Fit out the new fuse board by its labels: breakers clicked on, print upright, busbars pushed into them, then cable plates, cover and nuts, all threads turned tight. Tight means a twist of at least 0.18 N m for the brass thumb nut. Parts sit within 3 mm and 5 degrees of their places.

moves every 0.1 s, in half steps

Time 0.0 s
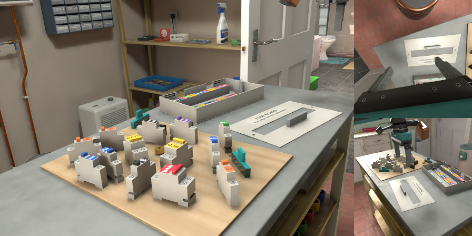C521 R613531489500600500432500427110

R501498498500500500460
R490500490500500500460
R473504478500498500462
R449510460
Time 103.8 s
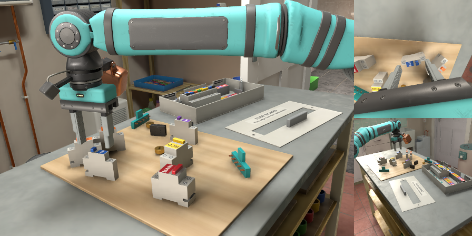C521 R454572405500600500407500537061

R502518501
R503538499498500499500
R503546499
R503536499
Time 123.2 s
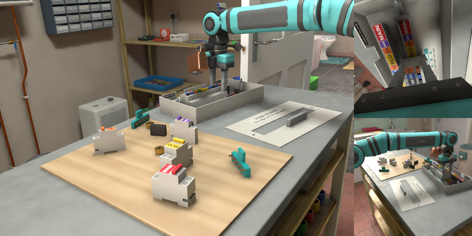C521 R536581532500600500563501423043

hold
hold
hold
R500492496498500499519
hold
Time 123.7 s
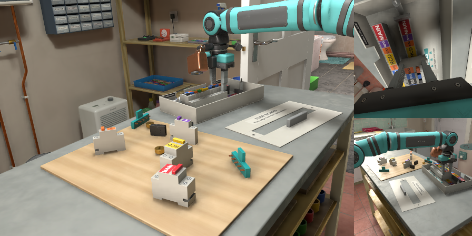C521 R536581532500600500563501423043

hold
hold
R501486498
R501466498
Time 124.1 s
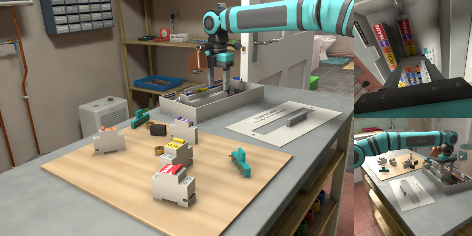C521 R536580532500600500563500423062

R496448482500504500500
R488440452500514500500
R476448417502524501500
R468464394500532500500
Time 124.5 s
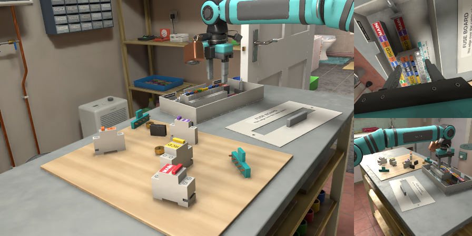C521 R534570525500600500557500418062

R465480384500536500500
R464490381500538500500
R464494381500538500500
R465496379499536502500
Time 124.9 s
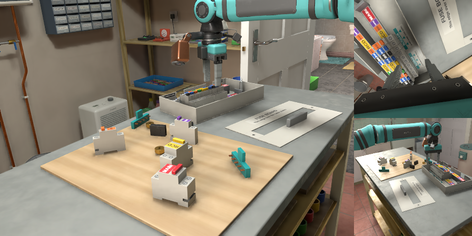C521 R527568503500600500536500407062

R464498381499536502500
R464498381499536502500
R464496381500538500500
R464498381500538500500
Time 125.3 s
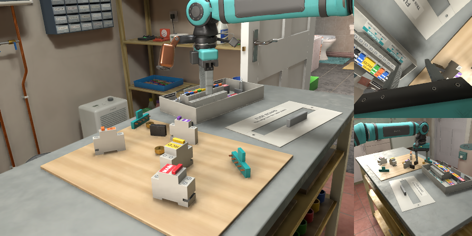C521 R520568482500600500514500401062

R465496379499536502500
R466496382499536502500
R466498382499536502500
R466498382500538500500
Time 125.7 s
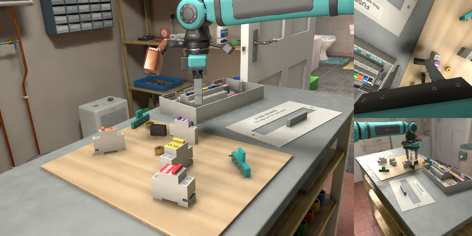C521 R513568460500600500490500401062

R465496379499538502500
R466496382497536501500
R466496382497536501500
R466498382500536500500
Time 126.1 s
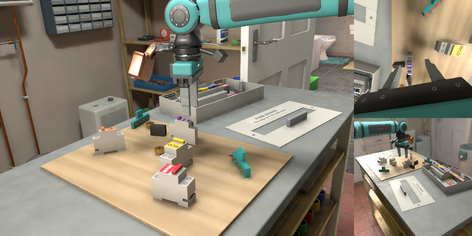C521 R506568438500600500467500406062

R466498382500538500500
R466498382499538502500
R470502394499534502500
R477510416499526502500
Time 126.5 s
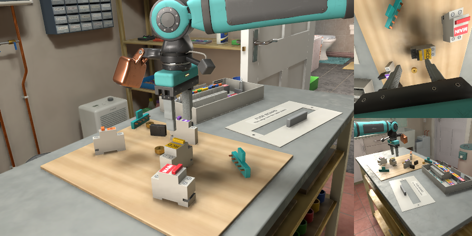C521 R499568417500600500445500416062

R485514445500516500500
R494516474
R500510491
R503504499
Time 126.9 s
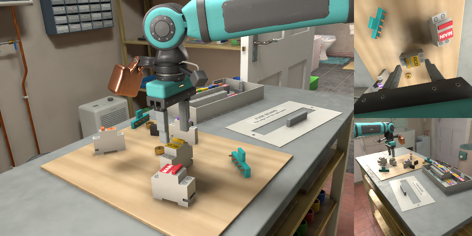C521 R497572410500600501439501420062

hold
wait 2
R503496502
R505496503
hold
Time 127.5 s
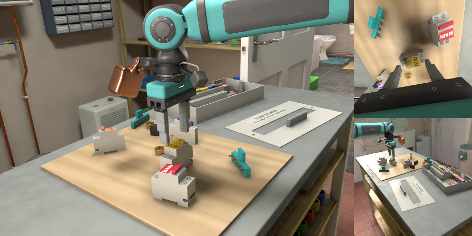C521 R497572410500600501440500420062

hold
R503498502
hold
hold
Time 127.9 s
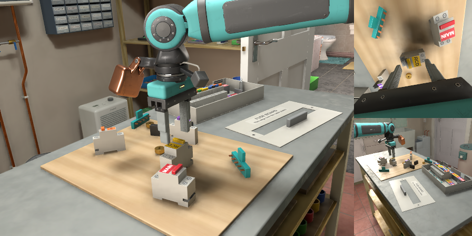C521 R497572410500600500440500420062

R503518499
R502536501497502501500
R502544501
R502536501
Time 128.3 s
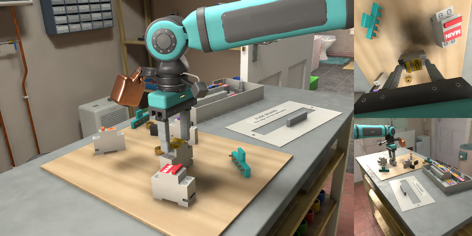C521 R497578410500600499439499421062

R503520499
hold
hold
hold
R503496499500500500460
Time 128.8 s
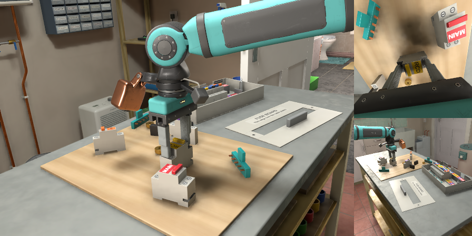C521 R497580410500600499439499421062

R503496499500500500460
R503496499500500500460
R502496501502500501460
R502494501502500501490
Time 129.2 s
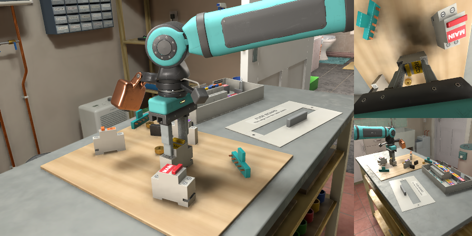C521 R497580410500600500439500421043

R503474499500500500490
R503450499500500500490
R503416502
R507396511500504500500
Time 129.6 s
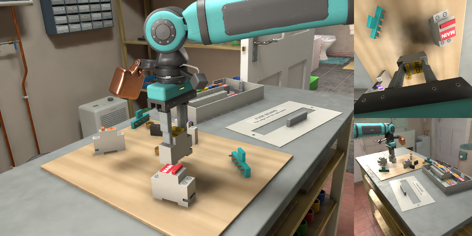C521 R497571410500600500439500421043

R517398539500516500500
R528418573500530500500
R537446601500540500500
R543466616500546500500
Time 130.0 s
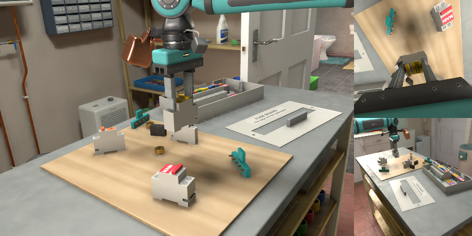C521 R502557424500600499425499434043

R545482620500548500500
R544490621500550500500
R544496621501550498500
R544498621501550498500
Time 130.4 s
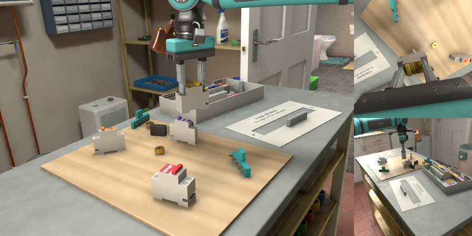C521 R509556446500600499408499461043

R546498622503550499500
R546498622502550501500
R546498622502550501500
R544498621500548500500
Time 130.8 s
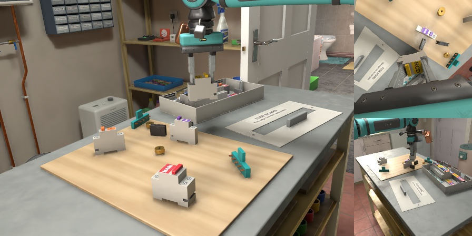C521 R517556468499600499400499492043

R544498621501548498500
R544498621501550498500
R543498623501550498500
R543498623500550500500
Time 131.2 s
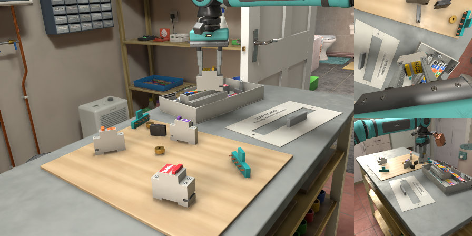C521 R525556491500600499403500524043

R544498621500550500500
R545498620501550498500
R545498620501548498500
R542500620501548498500
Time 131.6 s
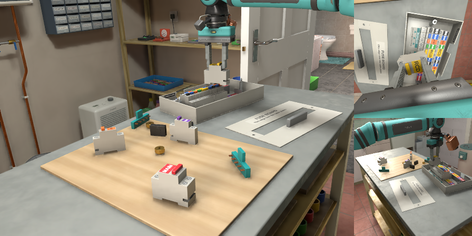C521 R533556513500600499415500553043

R542502620502550501500
R541506615502548501500
R535514593500540500500
R526520568501528498500
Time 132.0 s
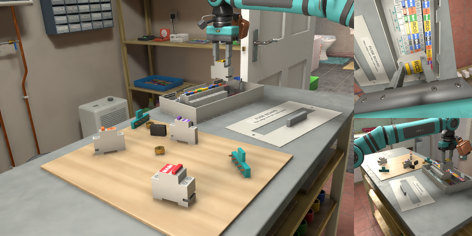C521 R540558533499600499433500575043

R514522536501514498500
R505516512
R500508500
hold
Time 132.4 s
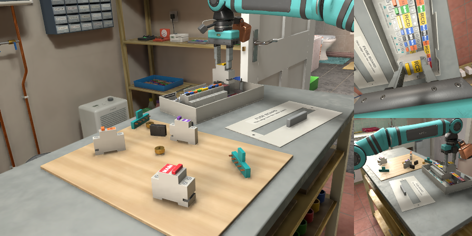C521 R541562536500600500436500577043

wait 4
R500496496
R498496495
hold
hold
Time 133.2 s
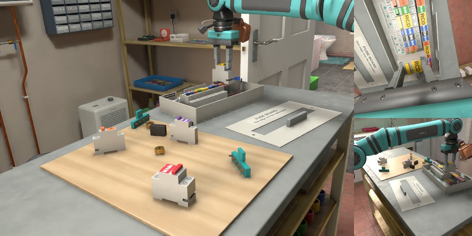C521 R541562536500600500436500577043

hold
R500512496
R500530496
R500548496
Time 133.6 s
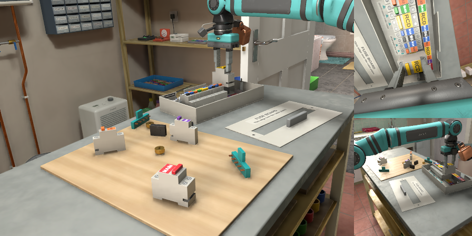C521 R541566536500600500436500577043

R499556497
R499554497
R498548495
R498538495
